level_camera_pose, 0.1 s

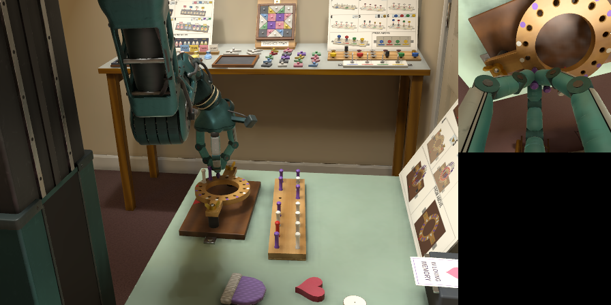R -51 507 1099, 0 100 0, -86 0 -51, 1, tips 0 -9 151, 7 4 151, -8 4 152. Base. Camera 595, -2 40 92, 100 5 0
R487627525500600500414500449001t500500500i500500500m500500500 B500500500

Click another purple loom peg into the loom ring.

R487630524500600500414500449015t500519488i477487482m524486481
